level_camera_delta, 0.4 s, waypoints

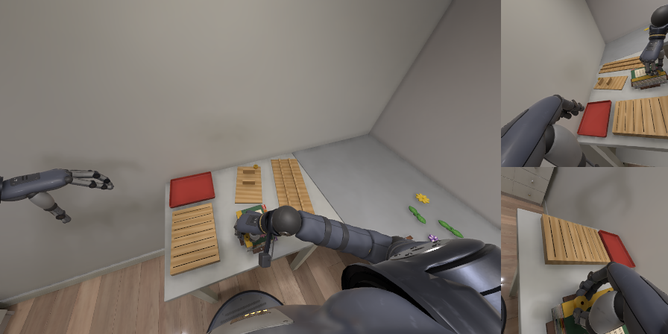R -11 596 215, 0 100 0, -91 0 41, 17, tips 15 31 124, 24 62 125, 6 64 125, -10 43 56, -22 42 51. L -435 391 234, 23 97 8, -64 21 -74, 96, tips 15 12 123, 21 -106 124, 4 -106 125, -13 -107 122, -28 -104 102. Base. Camera 672, 0 74 68, 100 0 0

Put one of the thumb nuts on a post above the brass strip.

R502500500500508500506t500497500i500503500m500503500r500500500l500500500 L500500500500499501500 B500500501
